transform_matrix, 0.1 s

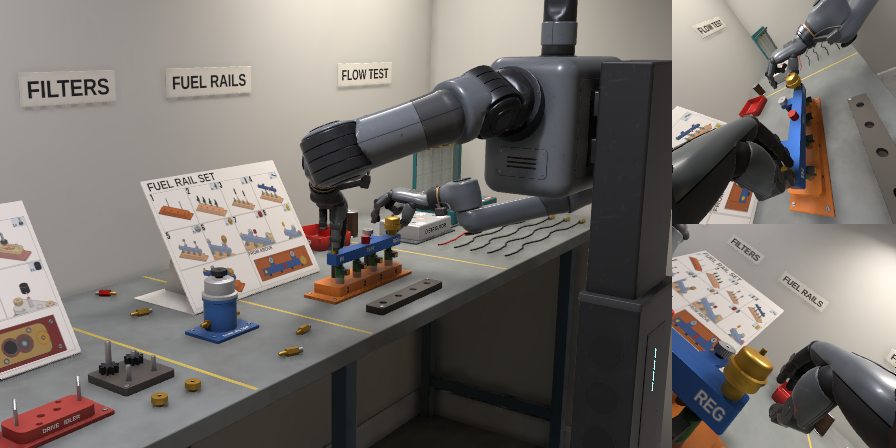R 547 -159 112, 60 13 -79, 77 16 61, 28, tips 17 24 123, 26 69 125, 6 69 124, -13 40 66. L 480 118 126, 0 0 -100, -51 86 0, 6, tips 17 -35 123, 24 -56 124, 6 -60 124, -13 -41 58. Base. Camera -581 1487 544, 60 -77 -21, -79 -61 0
right matrix: -0.207 0.772 0.601 0.547 0.978 0.165 0.125 -0.159 -0.002 0.614 -0.790 0.112; gripper: 0.028; thumb: 0.017 0.024 0.123; index: 0.026 0.069 0.125; middle: 0.006 0.069 0.124; ring: -0.013 0.040 0.066
left matrix: -0.860 -0.510 -0.001 0.480 -0.510 0.860 -0.001 0.118 0.001 -0.001 -1.000 0.126; gripper: 0.006; thumb: 0.017 -0.035 0.123; index: 0.024 -0.056 0.124; middle: 0.006 -0.060 0.124; ring: -0.013 -0.041 0.058
base: 0.000 0.000 0.000

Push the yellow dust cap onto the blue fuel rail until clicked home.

right matrix: -0.207 0.772 0.601 0.547 0.978 0.165 0.125 -0.159 -0.002 0.614 -0.789 0.112; gripper: 0.029; index: 0.026 0.069 0.124
left matrix: -0.860 -0.510 0.001 0.482 -0.510 0.860 -0.001 0.117 -0.001 -0.002 -1.000 0.127; gripper: 0.007; ring: -0.013 -0.041 0.059
